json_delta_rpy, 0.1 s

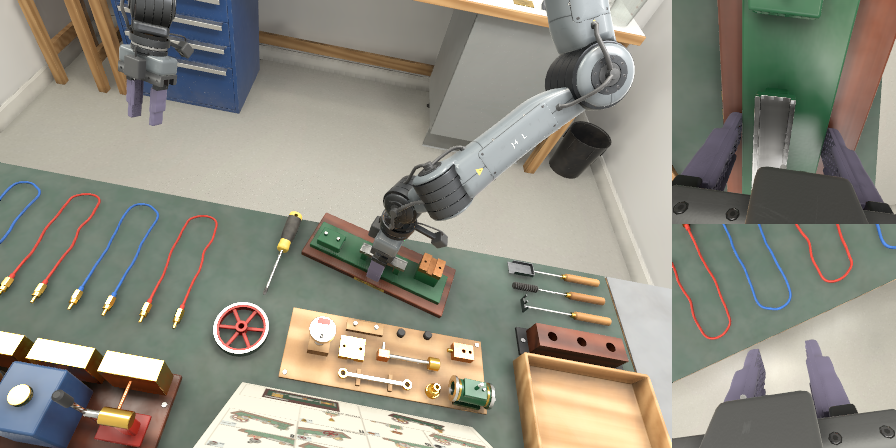R 357 -280 201, 42 0 -91, 0 -100 0, 40. L 343 271 29, 0 0 -100, -99 11 0, 75. Base. Camera 858 270 768, -60 -14 -79, -38 92 13

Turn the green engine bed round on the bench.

{"left": {"position": {"x": -2.1, "y": -0.3, "z": 0.5}, "rotation": {"roll": 0.0, "pitch": -0.1, "yaw": -2.8}, "grip": 0.66}}
